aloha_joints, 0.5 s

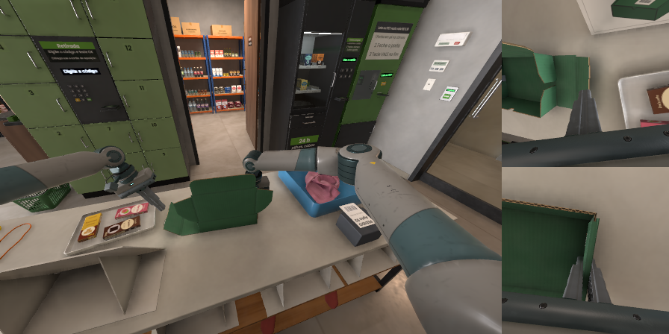R joints 87 23 -103 81 90 -75 -122, 680 -119 20, 0 0 -100, 1 -100 0, 9. L joints 93 46 -103 82 114 -69 -142, 675 265 101, -4 -38 -93, -15 92 -37, 0. Torso joints 697. Base. Camera 144 -14 621, 82 -14 -56, -17 -99 0
[1.626, 0.803, -1.801, 1.430, 1.991, -1.208, -2.477, 0.00, 1.525, 0.407, -1.804, 1.415, 1.566, -1.312, -2.138, 0.07, 0.697, 0.000, 0.000, 0.000]

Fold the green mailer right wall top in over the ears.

[1.580, 0.833, -1.825, 1.447, 1.921, -1.132, -2.629, 0.00, 1.529, 0.408, -1.802, 1.417, 1.568, -1.316, -2.137, 0.00, 0.694, 0.000, 0.000, 0.000]
